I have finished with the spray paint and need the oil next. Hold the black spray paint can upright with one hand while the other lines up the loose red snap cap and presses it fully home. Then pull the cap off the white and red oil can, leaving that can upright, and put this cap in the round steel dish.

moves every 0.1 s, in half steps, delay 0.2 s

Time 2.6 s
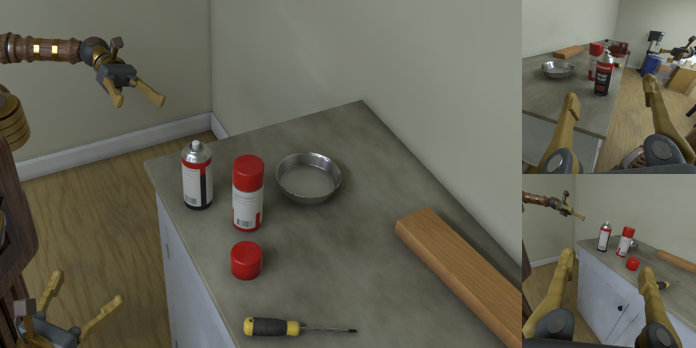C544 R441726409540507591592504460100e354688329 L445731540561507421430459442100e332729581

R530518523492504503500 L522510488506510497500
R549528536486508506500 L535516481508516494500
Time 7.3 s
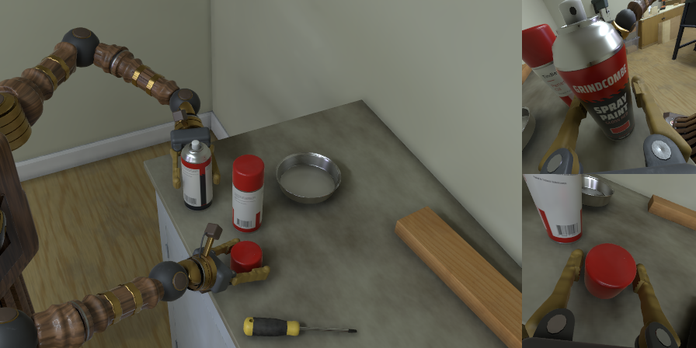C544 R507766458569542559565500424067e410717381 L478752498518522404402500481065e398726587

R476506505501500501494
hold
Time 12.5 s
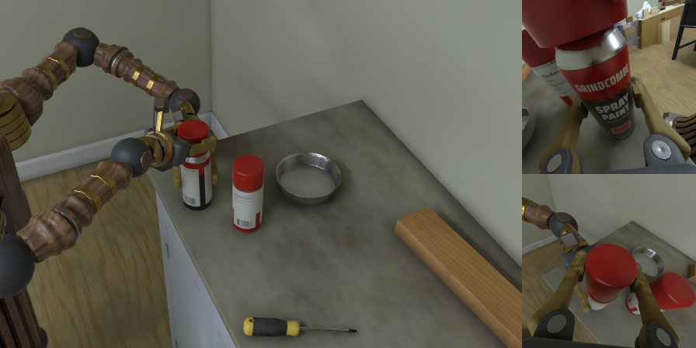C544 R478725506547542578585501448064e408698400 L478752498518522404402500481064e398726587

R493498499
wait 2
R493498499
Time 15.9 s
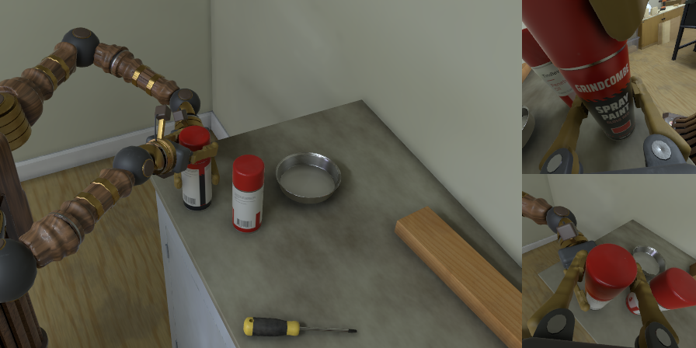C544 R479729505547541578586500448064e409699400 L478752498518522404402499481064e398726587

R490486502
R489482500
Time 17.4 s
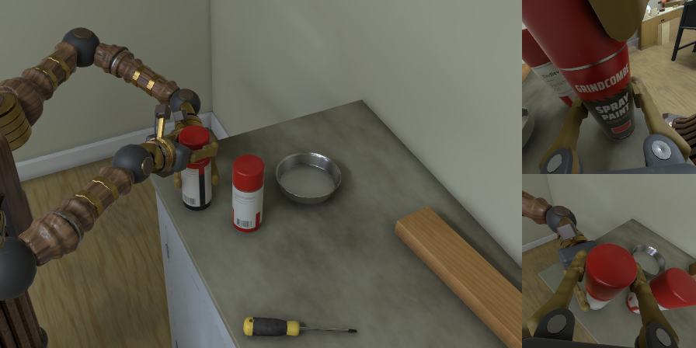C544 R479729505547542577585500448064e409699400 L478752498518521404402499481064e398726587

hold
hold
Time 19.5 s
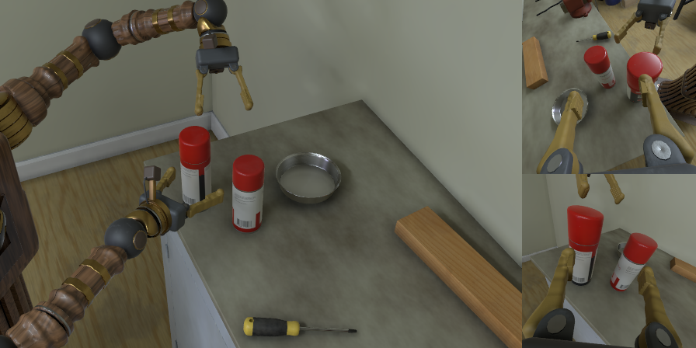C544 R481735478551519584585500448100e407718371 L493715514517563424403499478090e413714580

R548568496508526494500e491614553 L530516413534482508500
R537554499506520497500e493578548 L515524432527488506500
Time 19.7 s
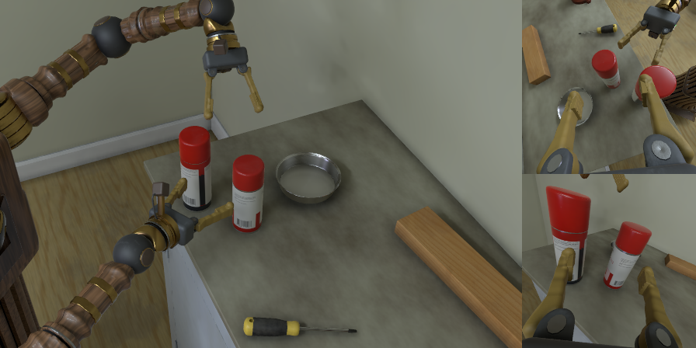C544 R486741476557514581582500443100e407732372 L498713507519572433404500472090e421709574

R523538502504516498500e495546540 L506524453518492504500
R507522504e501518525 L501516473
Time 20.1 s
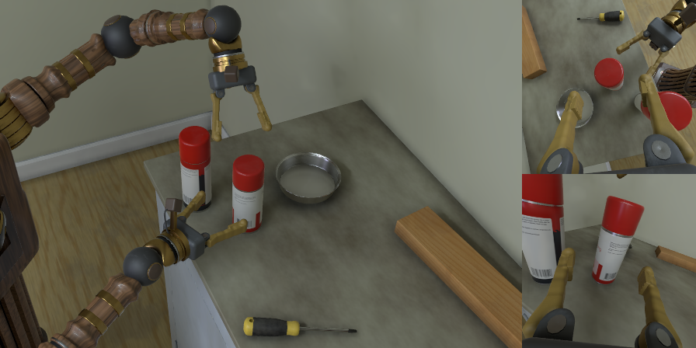C544 R494749475566510575575501434100e405751379 L502717496520582446406500466090e428702565

hold
hold
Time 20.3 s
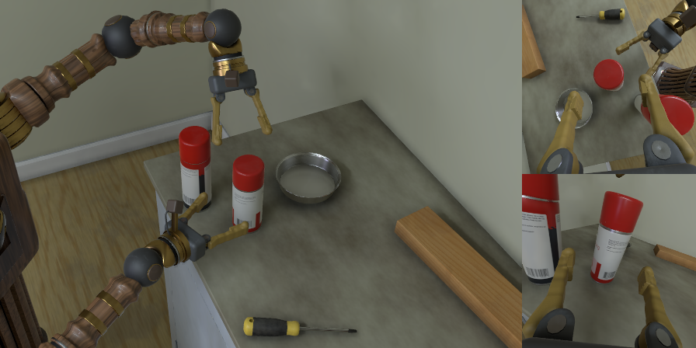C544 R494750475567509574574501433100e404753380 L502718495520583447406501465090e429702564

hold
R493502513 L497504497
R499502521497498500500 L500514492
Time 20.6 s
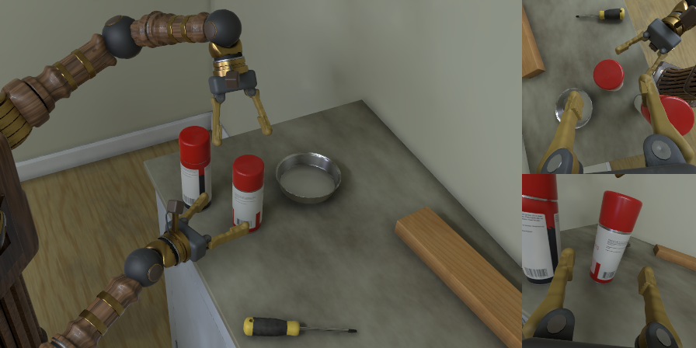C544 R494750475567509574574501433100e404753380 L502718495520583447406500465090e429702564

R511504535 L502530483
R521506548 L506544473
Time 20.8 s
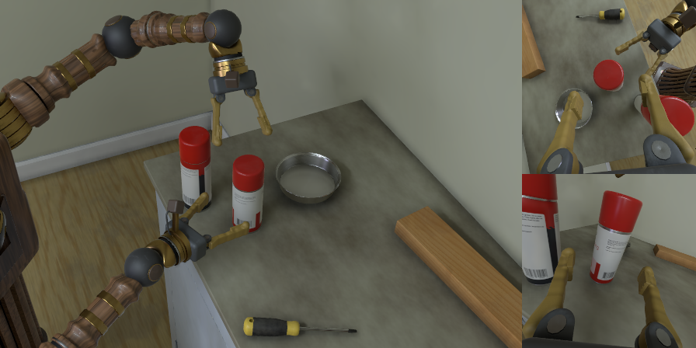C544 R495750476567509574574501433100e404753381 L502718495520583447406500465090e429702564

R528510560499498501500 L509556464
R531510563 L510562460
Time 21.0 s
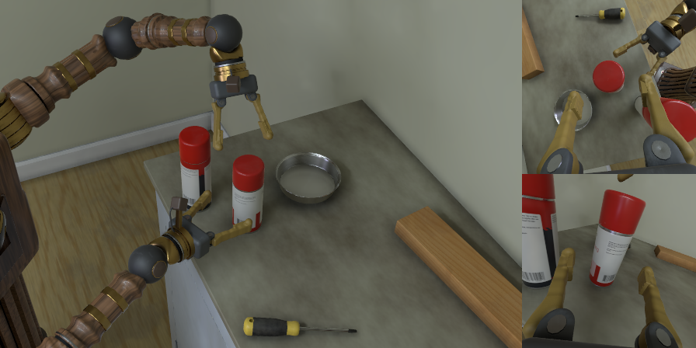C544 R496750478566510574574500433100e405751382 L502721493520583447406500465090e429702563

R530508556 L509556464497498500500
R524504542 L506548470
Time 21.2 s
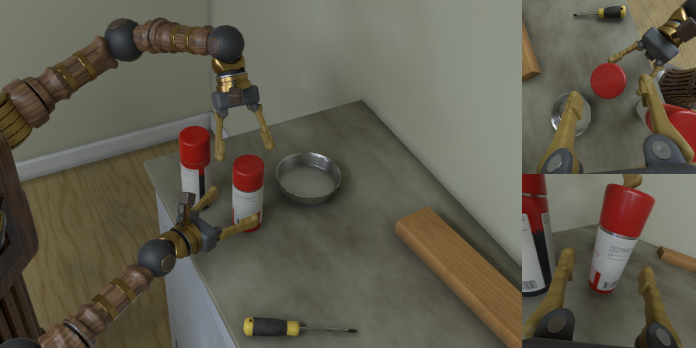C544 R500751483566510575575500434100e407748387 L504725490520583447406500465090e430703563

R513500527 L504532479
R502496516 L500520486500500500500
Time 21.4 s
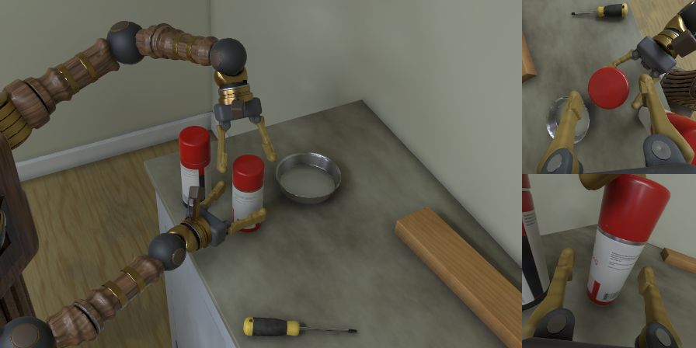C544 R504752487566510575575500434100e410742394 L505730487520582447406500465090e431704562

L498510493
hold
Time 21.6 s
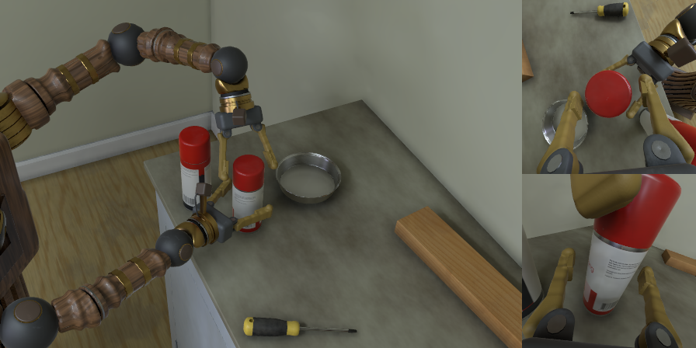C544 R507752489566510575575500434100e411735399 L505733486520582447406500465090e432705561

hold
R479504502500502500460 L496498502500500500462
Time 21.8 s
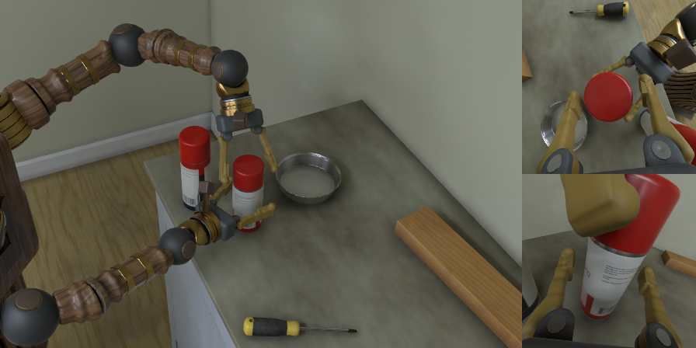C544 R508751490566510575575500434100e412732401 L505734485520582447406500465090e433705561

R479504502500502500460
R479504502500500500460
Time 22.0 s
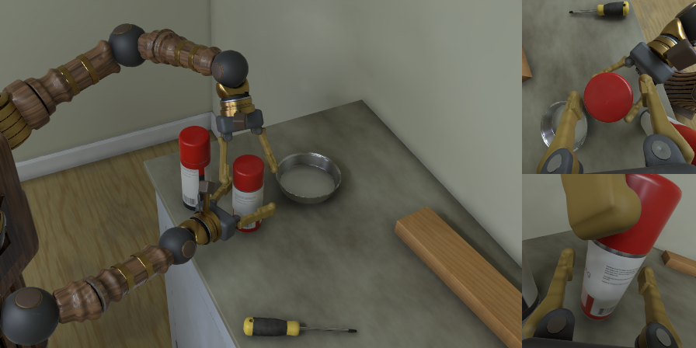C544 R508751490566510575575500434100e412732401 L506734485520582447406500465090e433705561

R479502502500500500473
hold
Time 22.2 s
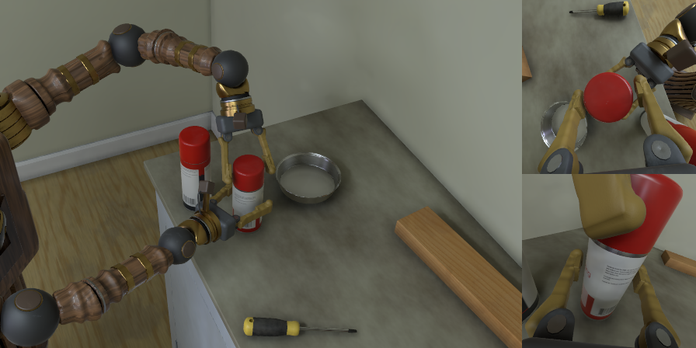C544 R508752490566510574575500434069e412733401 L506734485520582447406500465068e433705561

hold
hold
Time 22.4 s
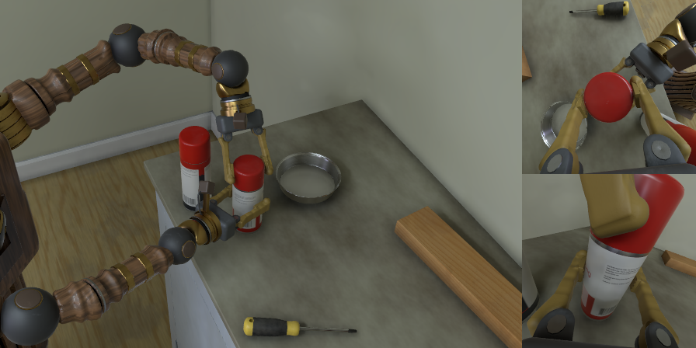C544 R508752490566510575575500434064e412732402 L506734485520582447406500465065e433705561

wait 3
R476500502
hold
hold
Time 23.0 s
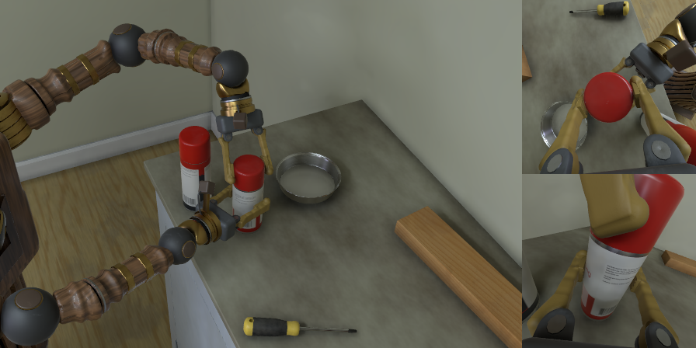C544 R508752490566510575575500434064e412732402 L506734485520582447406500465065e433705561

hold
hold
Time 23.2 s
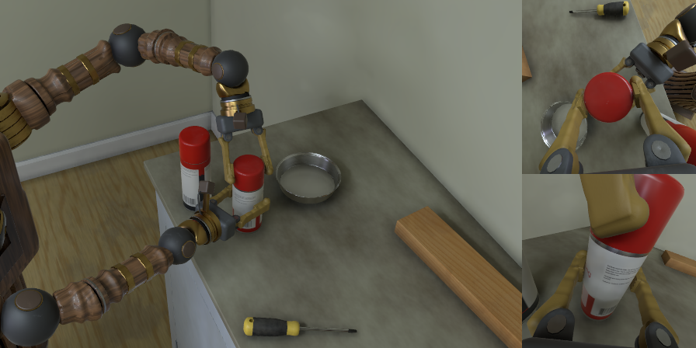C544 R508752490566510575575500434064e412733401 L506734485520582447406500465065e433705561

R477500501 L497496500
L497492500
L497488500
L497482500
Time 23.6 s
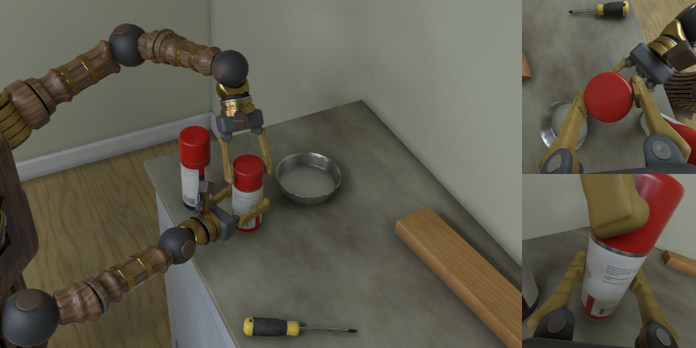C544 R508752490566510575575500434064e412733401 L505734485520583447406499465065e433705561

L496472502
L496464502
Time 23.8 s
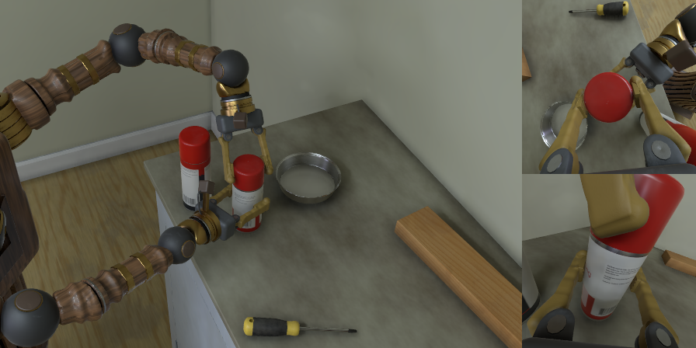C544 R508751490566510575575501434064e412733401 L505734485519583447406499465065e433705561

L494452500
L494454500e526488461
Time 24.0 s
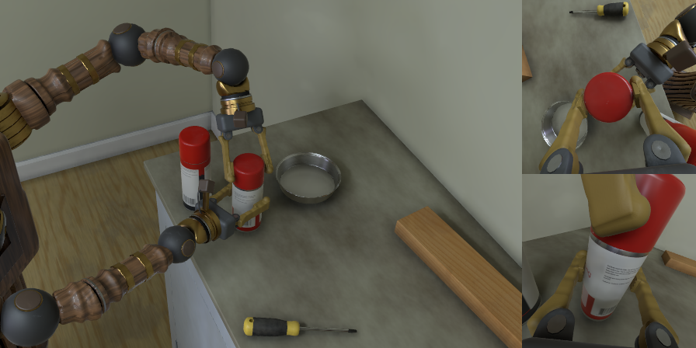C544 R507752490566511575575500434064e412732401 L506732485520582447406500465065e433705560

L496452499
L497454500
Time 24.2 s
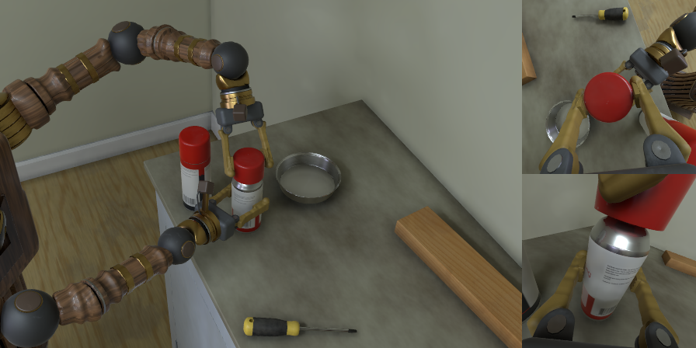C544 R507752490566510575575500434064e412733401 L505728485520582447406500465065e433703560

L494462500
L494470500
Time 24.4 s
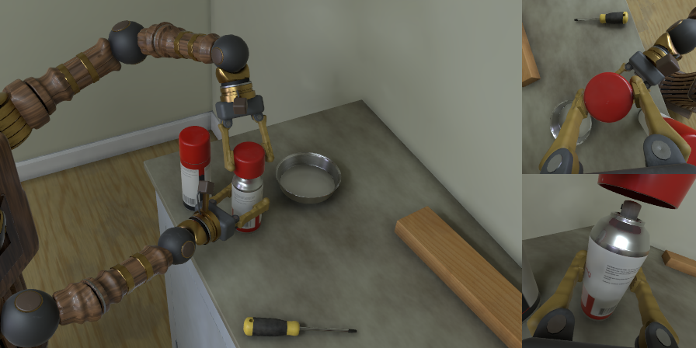C544 R507752490566510575575500434064e412733401 L506725485520582447406500465065e433702559

hold
hold
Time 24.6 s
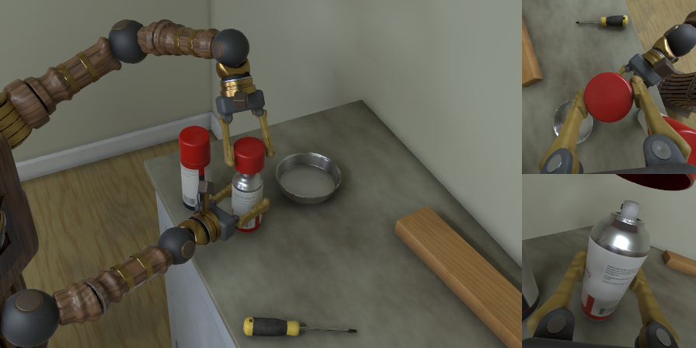C544 R507752490566510575575500434064e412733401 L506722485520582447406500465065e433701558

L496496502
hold
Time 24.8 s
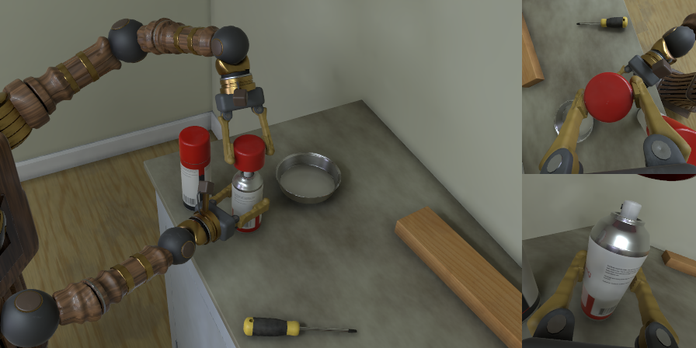C544 R507752490566510575575500434064e412733401 L505720485520582447406500465065e433700558

hold
R477500501500500500536
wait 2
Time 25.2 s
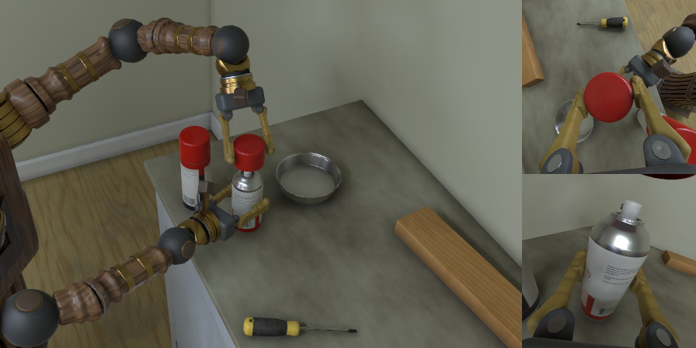C544 R507752490566510575575500434064e412733401 L506720485520582447406500465065e433700558

hold
hold
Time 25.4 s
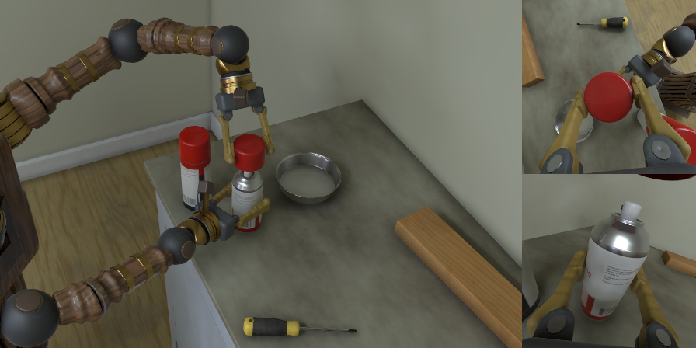C544 R507751490566510575575500434074e412733401 L506720485520582447406500465065e433700558

hold
R477502501 L500498506
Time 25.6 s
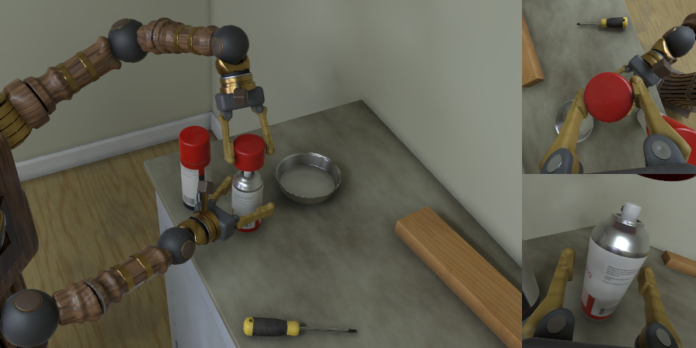C544 R507751490566510575575500434100e412733401 L505720485520582447406500465065e433700558

R473502496 L507496513500496500500
R464502488 L523496525500490500500
R453498477 L542500543500482500500
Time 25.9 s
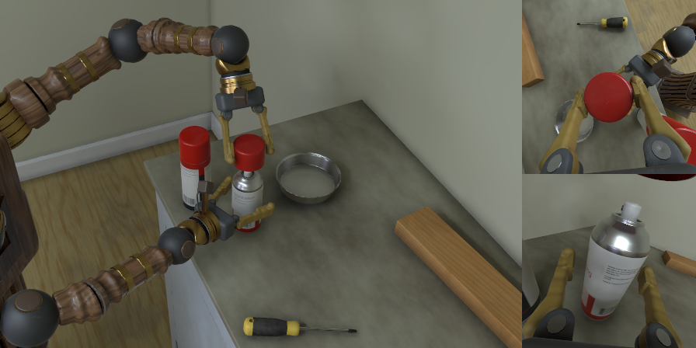C544 R507751490566510575575500434100e412733401 L506720485520582447406500465065e433700558

R443496467 L562512559500476500500
R435494458 L578530572500470500500
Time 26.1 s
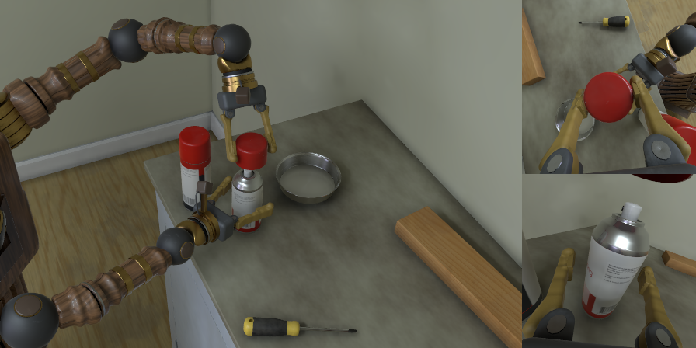C544 R506751489566510575575500434100e411735399 L507720486521582447407500463065e434700557

R434492451500500500500 L584552577501466499500e537524458
R434490445 L584570577501466499500
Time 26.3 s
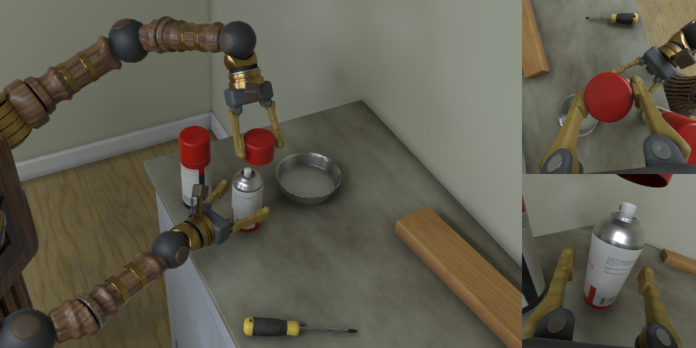C544 R504751486566510574575500434100e410741394 L512720491523582448409499458065e434700557

R434490448499500499500e477532434 L581586574501466499500
R438490452e477522437 L577596570500466497500
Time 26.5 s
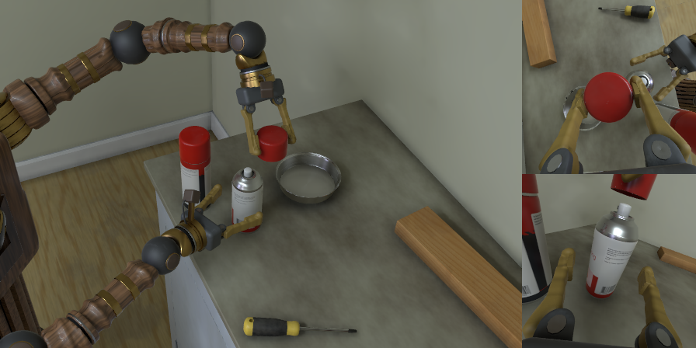C544 R500751482567510574574500433100e407748388 L519724497528583451413499450065e435701556

R445492462 L570598566500466497500
R458494471 L561594558501468499500
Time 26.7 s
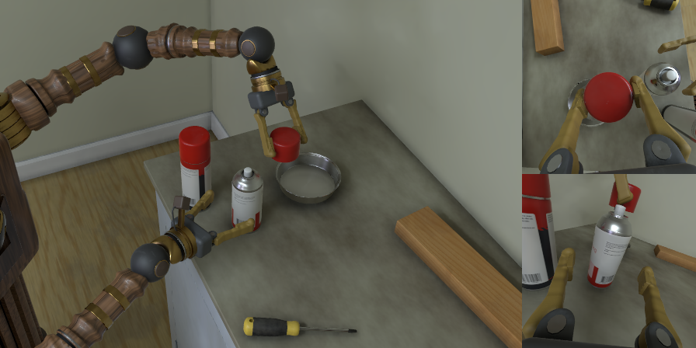C544 R496750476567510573574500432100e405753383 L526730503532583454418499442065e436704555

R468496484 L546580547500472500500
L532558533501480499500
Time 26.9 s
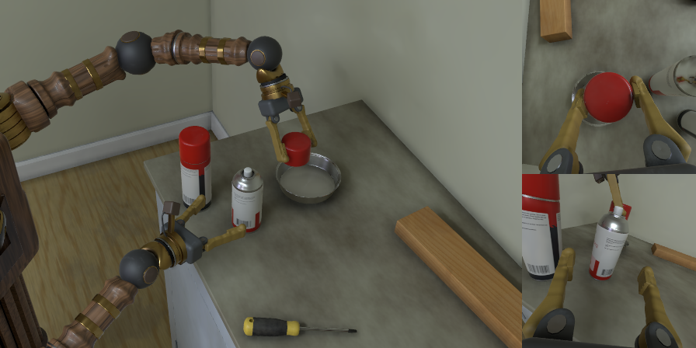C544 R492749472567510573573499432100e402756378 L533738508536582457424499435065e438707554

L516536521501486499500
hold
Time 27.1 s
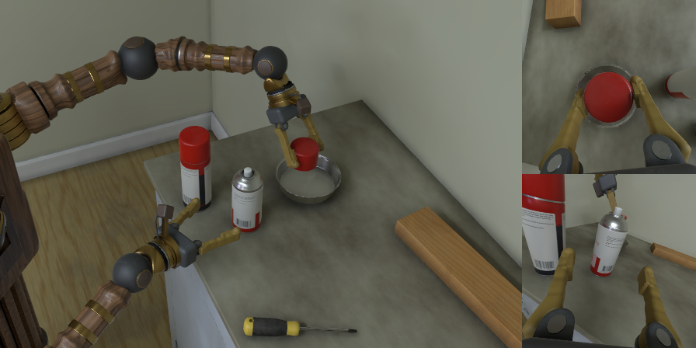C544 R490749470567510573574499432100e401757375 L538746512539583460430499429065e439709553

R490500504
hold
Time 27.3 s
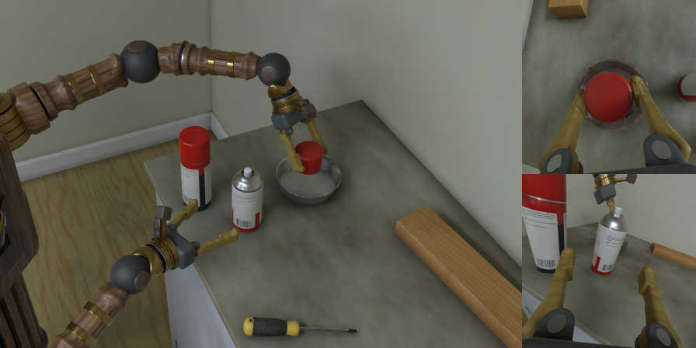C544 R489749469567510573574499433100e401757375 L540749514542583462433499426065e440710552

hold
hold
